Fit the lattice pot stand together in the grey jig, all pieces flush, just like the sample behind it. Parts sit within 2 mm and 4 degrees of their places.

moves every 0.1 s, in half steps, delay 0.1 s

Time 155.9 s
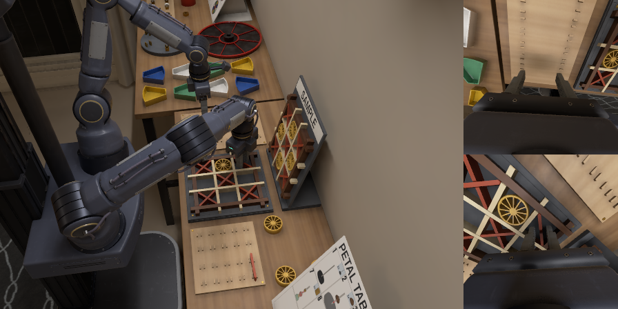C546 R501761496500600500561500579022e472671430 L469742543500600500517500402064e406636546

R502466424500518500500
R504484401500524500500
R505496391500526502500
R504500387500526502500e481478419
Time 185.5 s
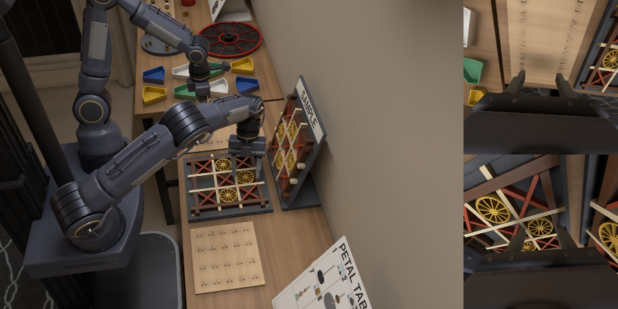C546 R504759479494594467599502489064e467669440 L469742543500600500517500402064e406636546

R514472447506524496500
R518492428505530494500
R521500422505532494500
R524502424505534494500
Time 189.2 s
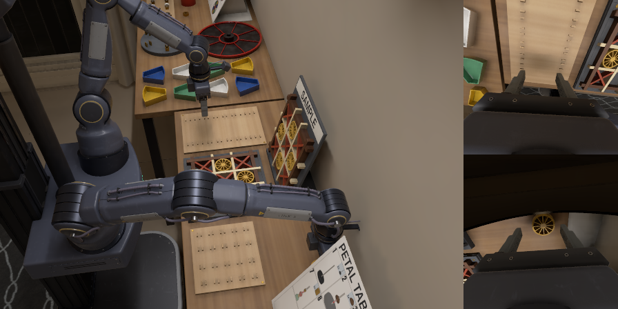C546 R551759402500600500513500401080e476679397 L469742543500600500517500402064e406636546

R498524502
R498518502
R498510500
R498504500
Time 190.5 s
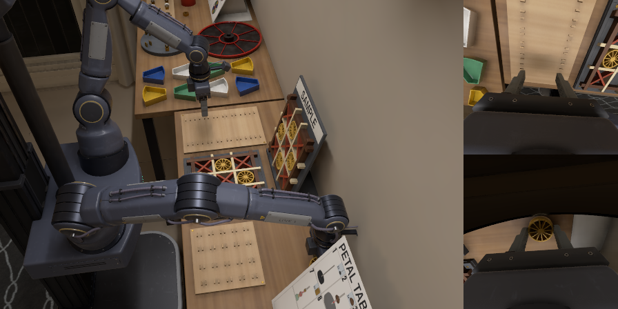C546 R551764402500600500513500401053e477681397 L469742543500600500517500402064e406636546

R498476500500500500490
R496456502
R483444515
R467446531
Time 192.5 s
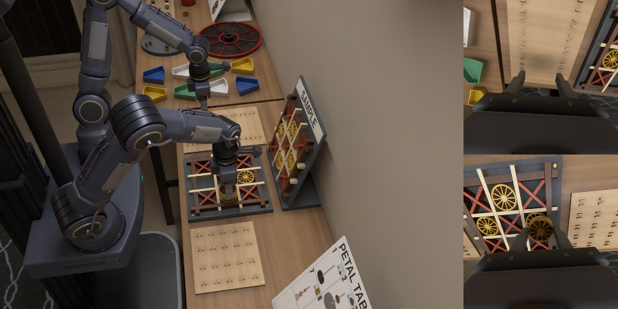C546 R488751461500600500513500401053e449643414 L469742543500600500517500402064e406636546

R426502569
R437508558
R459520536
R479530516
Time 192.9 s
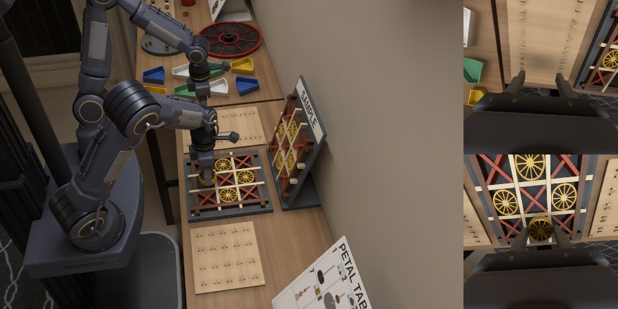C546 R473752475500600500513500401053e445641423 L469742543500600500517500402064e406636546

R494520503
hold
hold
hold
hold
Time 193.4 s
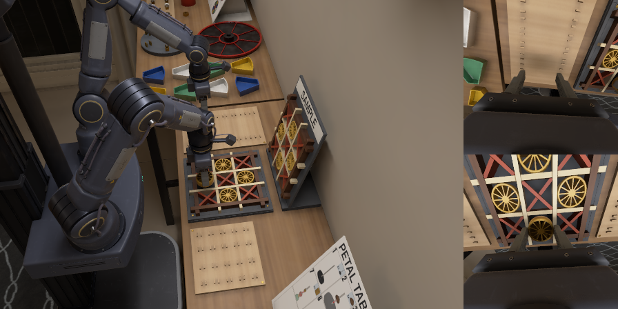C546 R472756476500600500513500401053e446642426 L469742543500600500517500402064e406636546

R500500498
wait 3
R500500498500506500500
R500504498500510500500
R500506498500508500500
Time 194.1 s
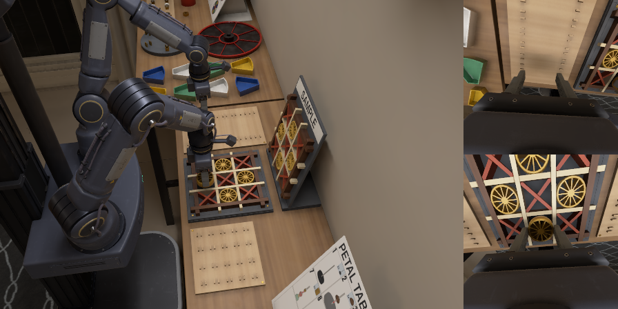C546 R472756476500600500510500401053e446642426 L469742543500600500517500402064e406636546

R498508498
R498510498
R498512498
R498514498
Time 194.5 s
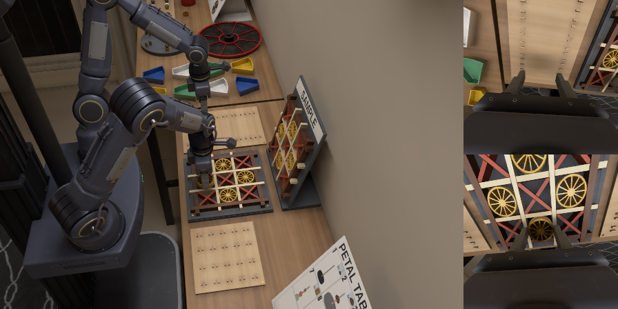C546 R472758476500600500508500400053e447643427 L469742543500600500517500402064e406636546

R498512498
hold
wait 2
R498500500500500500511
hold
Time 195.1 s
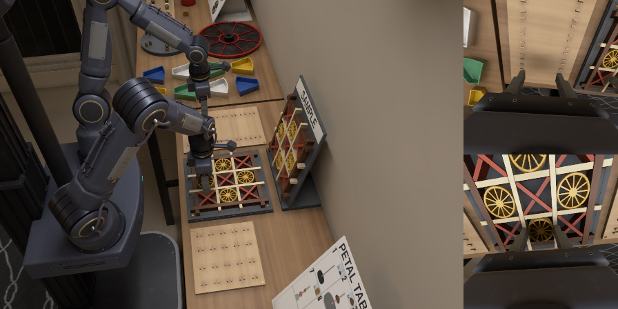C546 R472761476500600500508500400053e448644429 L469742543500600500517500402064e406636546

hold
hold
hold
hold
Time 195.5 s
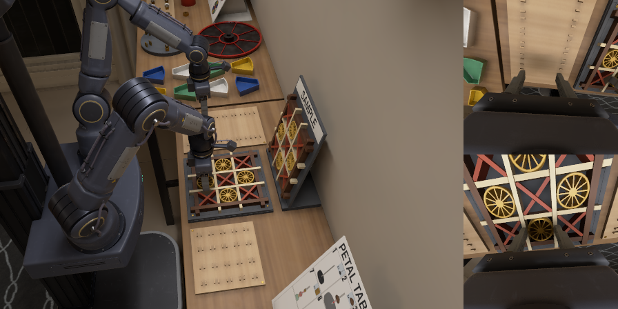C546 R472760476500600500508500400064e448644429 L469742543500600500517500402064e406636546

R502486496
R503464490
R512450471
R523450444502498500500
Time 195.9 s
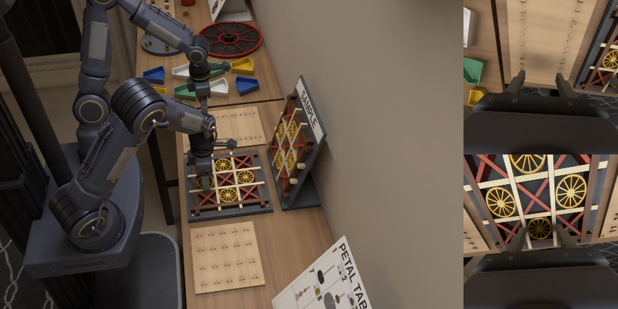C546 R473757475500600500508500400064e447643427 L469742543500600500517500402064e406636546

R533458421
R541464410500498500500
R542468408
R542468408500496500500
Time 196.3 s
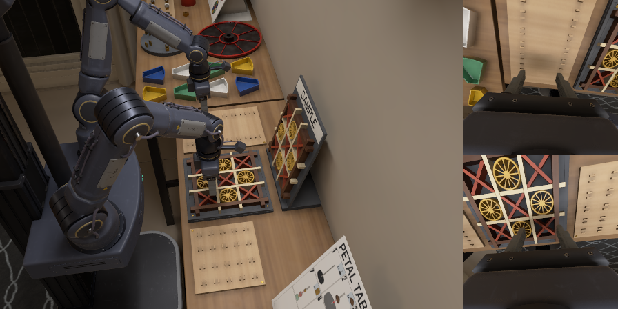C546 R480748460500600501509501400064e442639413 L469742543500600500517500402064e406636546

R541468410
R540470408498498500500
R539470412498498498500
R537472419
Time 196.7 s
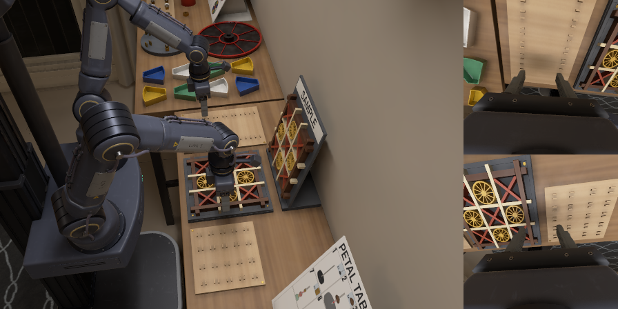C546 R489741441500600501511501401064e438638401 L469742543500600500517500402064e406636546

R532476429500498500500
R520484450
R512488471
hold
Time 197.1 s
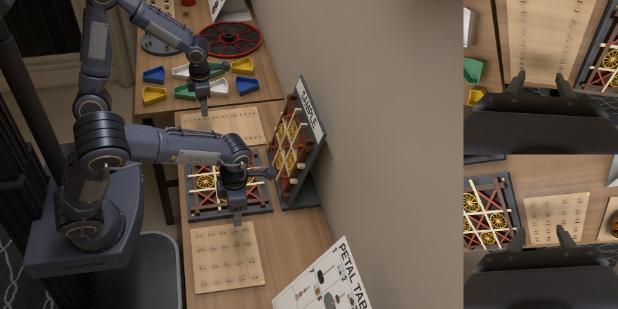C546 R496736426500600501513501401064e436638395 L469742543500600500517500402064e406636546

hold
hold
hold
hold
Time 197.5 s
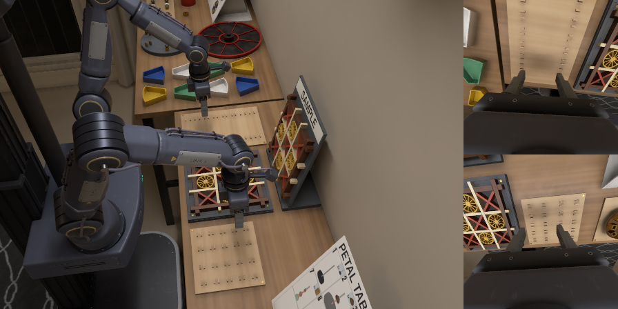C546 R497736425500600501513501401064e436638395 L469742543500600500517500402064e406636546

R498500500
hold
hold
hold
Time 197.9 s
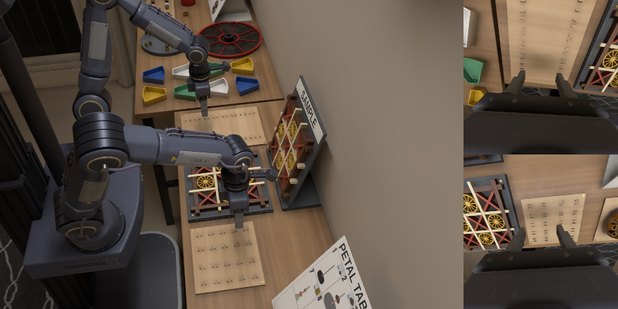C546 R497736425500600500513500401064e436638395 L469742543500600500517500402064e406636546

hold
hold
hold
hold
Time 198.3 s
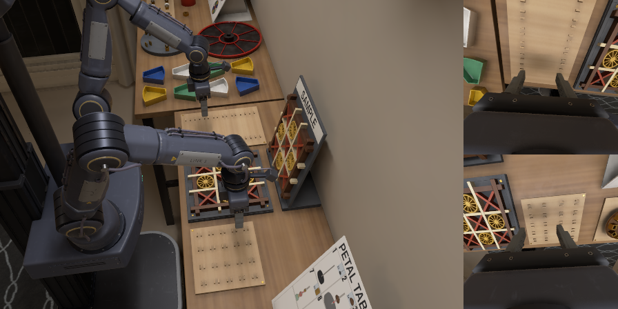C546 R497736425500600500513500401064e436638395 L469742543500600500517500402064e406636546

done
